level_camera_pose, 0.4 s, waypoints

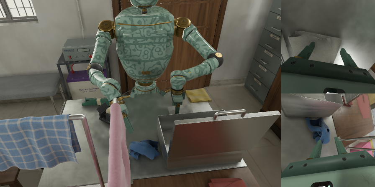R -65 644 604, 42 71 -56, 2 -62 -78, 43. L 180 747 858, 1 100 -1, -3 1 100, 84. Base. Camera 769, -2 59 81, 100 3 0
R484661401542571444502438422043 L545687465501600499497501600084 B500500500

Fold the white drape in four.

L544687465501600499497501600084
